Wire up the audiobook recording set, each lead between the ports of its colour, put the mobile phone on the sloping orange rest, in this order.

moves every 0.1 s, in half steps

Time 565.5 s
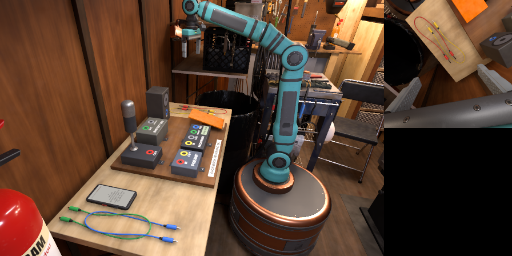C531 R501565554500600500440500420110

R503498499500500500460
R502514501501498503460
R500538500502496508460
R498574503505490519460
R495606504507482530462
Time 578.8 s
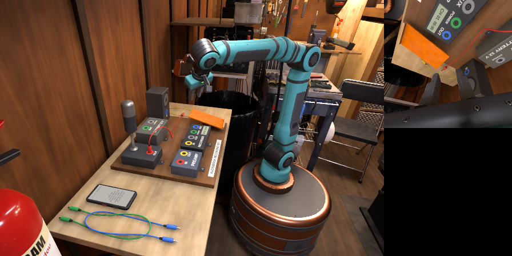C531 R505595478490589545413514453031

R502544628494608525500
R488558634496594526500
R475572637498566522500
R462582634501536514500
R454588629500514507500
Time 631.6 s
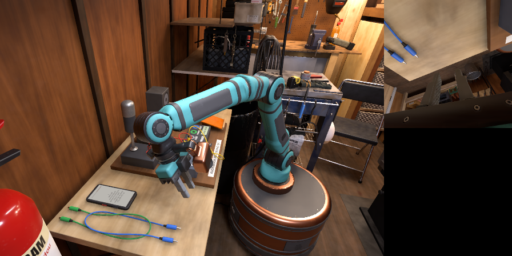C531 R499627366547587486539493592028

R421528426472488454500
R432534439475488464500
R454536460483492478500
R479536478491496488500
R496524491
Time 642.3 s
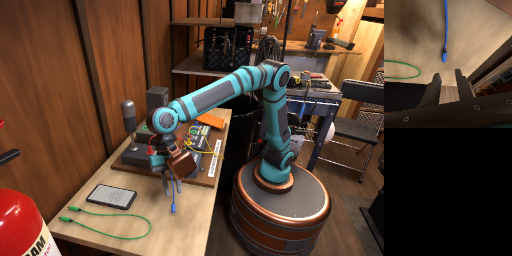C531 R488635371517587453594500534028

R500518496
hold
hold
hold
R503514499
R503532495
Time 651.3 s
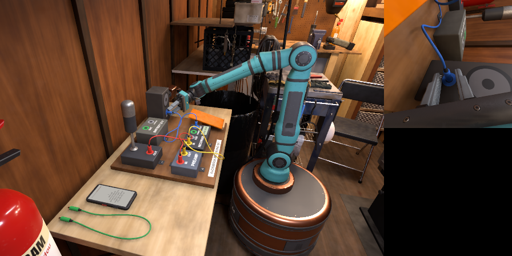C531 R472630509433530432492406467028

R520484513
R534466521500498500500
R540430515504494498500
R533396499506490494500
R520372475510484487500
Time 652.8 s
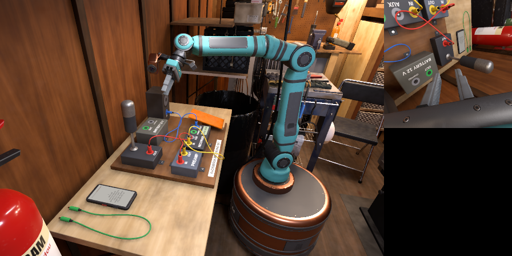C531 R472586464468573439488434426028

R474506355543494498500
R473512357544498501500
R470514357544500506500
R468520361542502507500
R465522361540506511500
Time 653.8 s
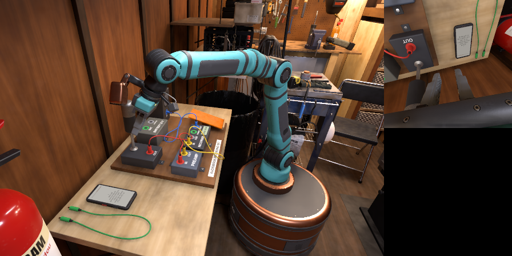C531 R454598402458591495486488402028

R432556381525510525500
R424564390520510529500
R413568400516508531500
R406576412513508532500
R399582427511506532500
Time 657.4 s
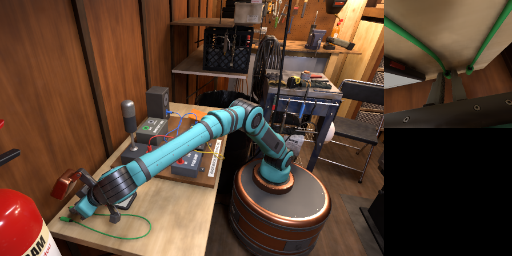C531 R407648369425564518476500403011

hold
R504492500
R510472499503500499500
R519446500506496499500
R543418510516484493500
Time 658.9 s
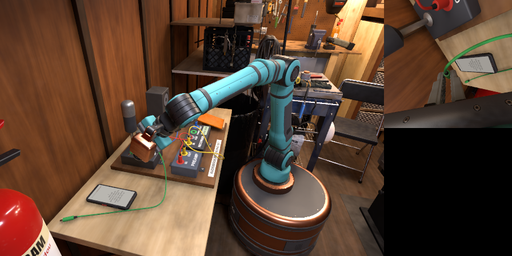C531 R455611403429570508563568462011

R602456617574418487500
R601458618573418488500
R601460623573420488500
R600464624573422488500
R601468625573424488500
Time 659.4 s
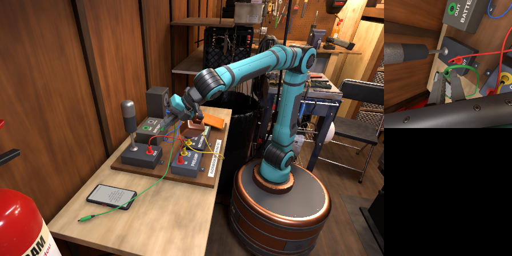C531 R477603429432573504567560543011

R600476627570426489500
R599482629566428491500
R597500630562432491500
R593520625559436492500
R577556608554442493500
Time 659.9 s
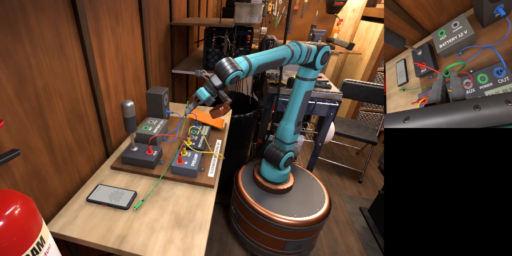C531 R498603457435575504532522592011

R560586586545448495500
R538600556535458496500
R524594533525468497500
R512576515515482498500
R506556506
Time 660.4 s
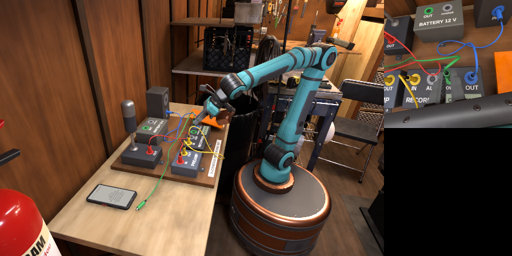C531 R505623467435576504507500600011

R502530501
hold
hold
hold
hold
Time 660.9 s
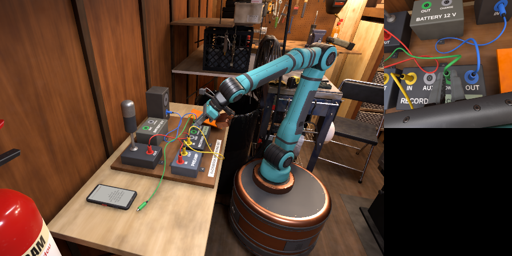C531 R505626467436576504507500600011

hold
hold
R503502499
R503506499
R503510499
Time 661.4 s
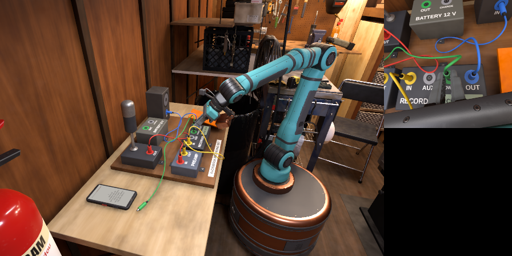C531 R505626467436576504507500600011

R503510499
R503510499
R503510499
R503512499
R503514499
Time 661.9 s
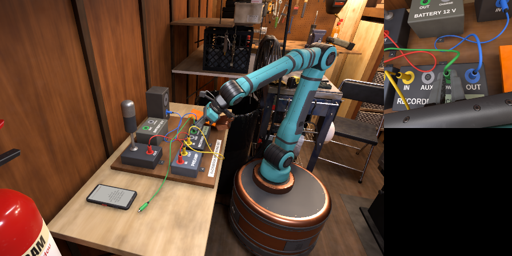C531 R505629467435576504507500600011

R502516501
R502518501
R502520501
R502520501
R502524501
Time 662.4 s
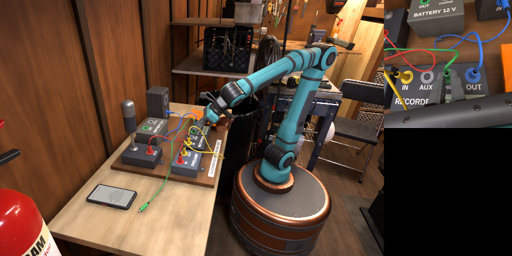C531 R505630467434575504506501600011

R500498500500500500500
R502498501500500496500
hold
hold
hold
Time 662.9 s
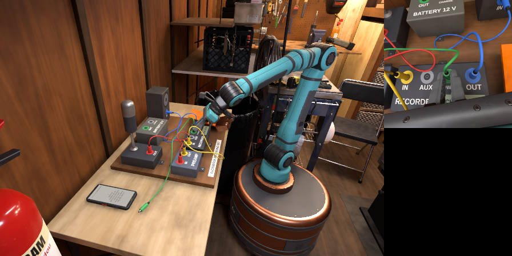C531 R505630467435576504506501600011

hold
R503498499500500500517
R503500499501500498500
hold
R502498501
hold
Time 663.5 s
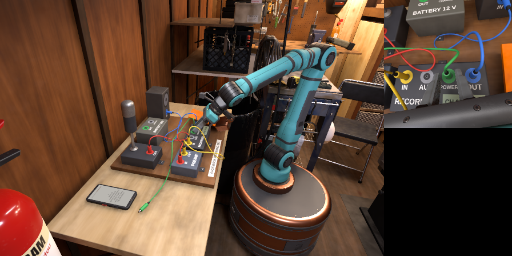C531 R505630467436577504506500600028

R515484498
R534468495499500502500
R566456477487508502500
R597454456473520498500
R610458424459534491500
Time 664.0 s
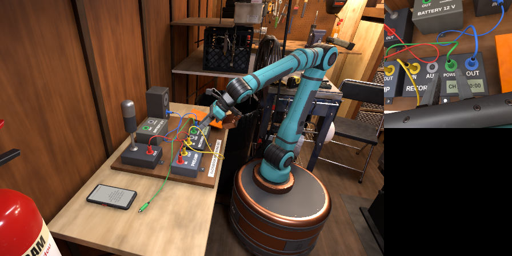C531 R514624463436576502511507599028

R604460395447542486500
R566464369442550481500
R520464353435554476500
R471468348433560471500
R438470352433564468500
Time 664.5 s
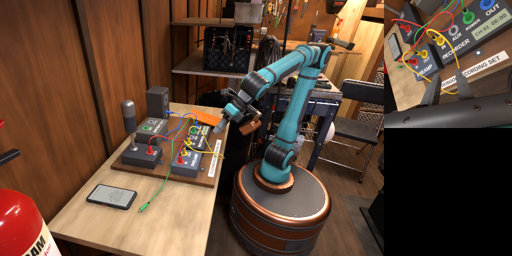C531 R526616436445583490549542576028

R415474359432568465500
R402478365432570465500
R395482370433572468500
R390486374436574470500
R388494377440572472500
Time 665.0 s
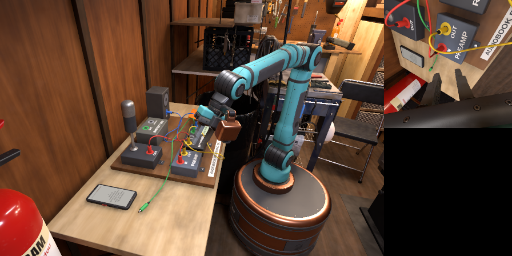C531 R505612407456586473586548514028

R384502380441570473500
R382518386444566473500
R381536392447564472500
R387558405451558472500
R397578418457550474500
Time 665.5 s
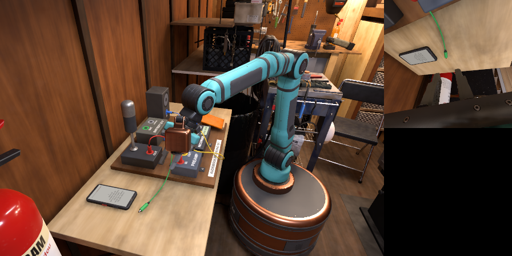C531 R479617382458582461586522453028

R415584436464540478500
R434584455471532482500
R457570471481520489500
R475554483
R489532491
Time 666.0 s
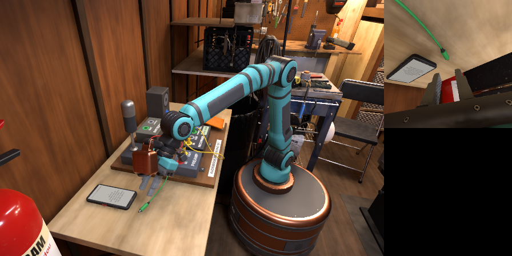C531 R465634373459579454575500433028

R498514496
hold
hold
R498514499
R498532496
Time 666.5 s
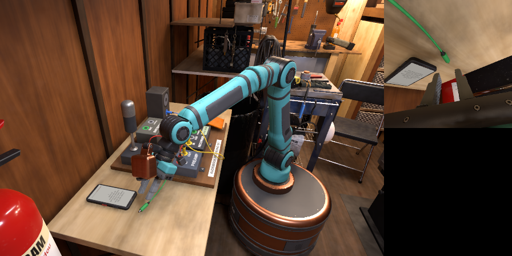C531 R464637372458579454574501433028

R494548494
R495550492
R496542495500498500500
R498532496
R501516498
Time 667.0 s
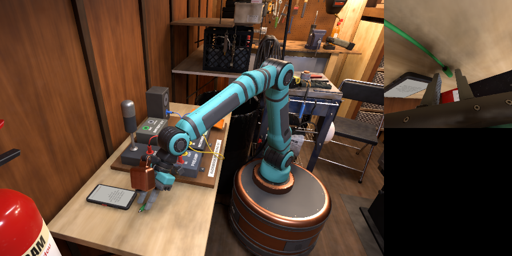C531 R462647371459579454575500434028

R503506499
hold
hold
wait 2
R502498501500500500472
hold
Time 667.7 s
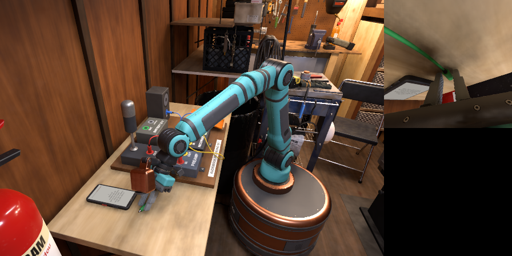C531 R462648370459579454575500434012

hold
hold
R503486502
R507462504
R512428515509494505500
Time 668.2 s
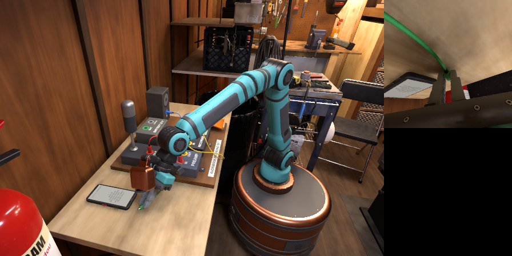C531 R463645371459579454575500434011

R523396528523482512500
R529378548539470517500
R534372568556462520500
R529376590567454520500
R521384611579448520500
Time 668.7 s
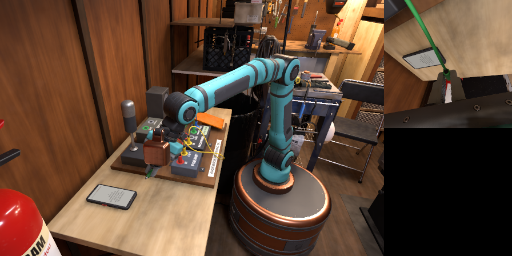C531 R469620384458587473587531462011

R508400632587446518500
R496418645592444514500
R485434655593444513500
R476446661591446509500
R471456665587450507500
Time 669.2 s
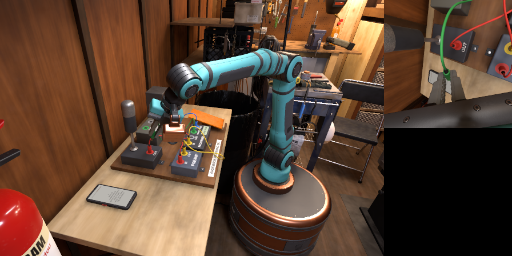C531 R467604417452587514586543528011

R466468667581456505500
R460482665576462502500
R455494662572468502500
R450520650567474499500
R447548629560480497500
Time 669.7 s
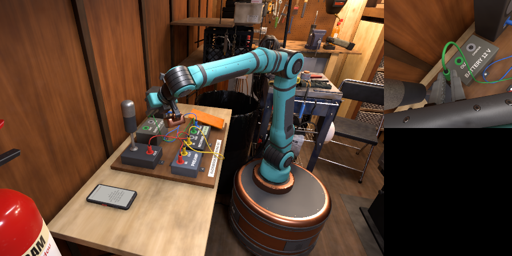C531 R457603452444570544573516567011

R451568599549486497500
R460580565535492496500
R474574535520496498500
R486562515
R497540505
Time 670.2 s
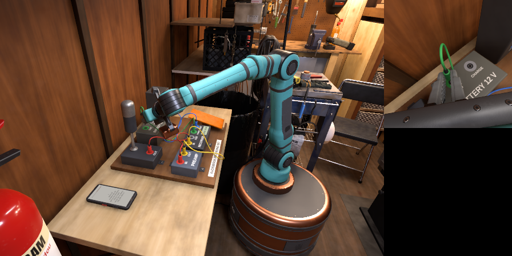C531 R450618463443561555569500572011

R503520502
hold
hold
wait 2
R502500501502500501500
R502504501503500502500
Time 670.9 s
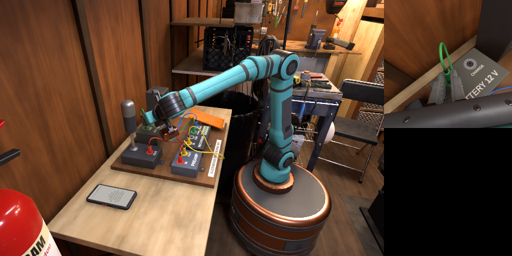C531 R450620463443561555569500572011

R503508499
R503510499
R504510500
R503510502
R502512501
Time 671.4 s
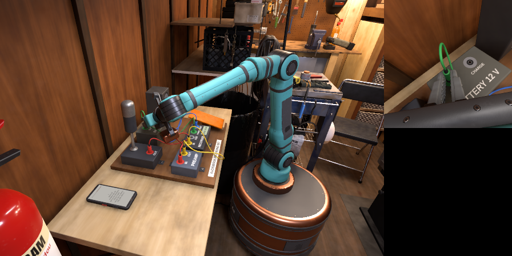C531 R450622464442560556569500572011

R502514501
R502516501
R502518501
R502522501
R500526500
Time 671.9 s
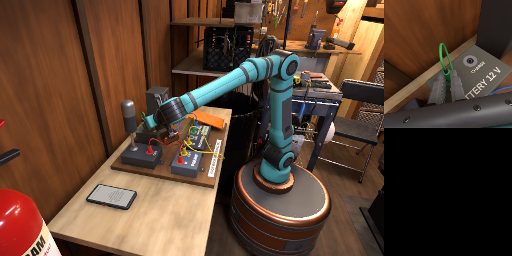C531 R450624463441559556569500572011

R502524501
R502526501
R502498501498500499500
hold
R502498501498500496500
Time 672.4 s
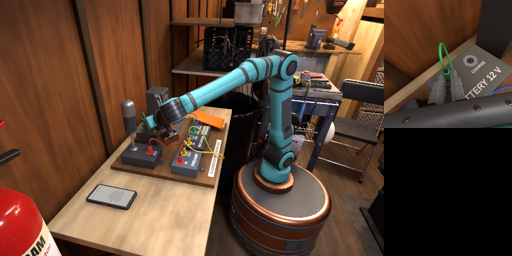C531 R450624464442559556569500572011

hold
hold
hold
R503498499498500499517
hold
hold
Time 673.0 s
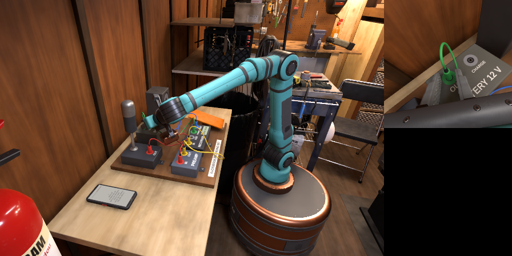C531 R450624463442560555569500572028

hold
R508488495
R519474484
R534452467499500497500
R545424450496502491500
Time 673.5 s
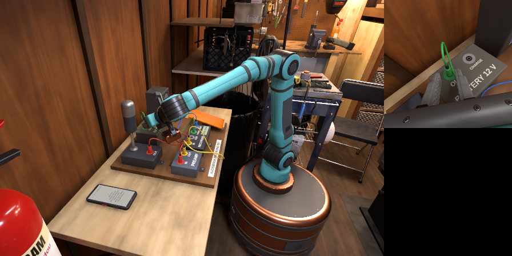C531 R453619460443561555569500572028

R546400437493502481500
R543384426490502475500
R538386411487496468500
R533396393484492465500
R521426374480486460500
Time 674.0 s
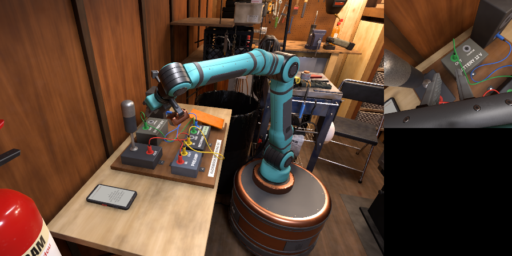C531 R461596441457577547567492574028

R505468358476482455500
R488512352473476453500
R473546352471472452500
R458568362468470452500
R447580372466468456500
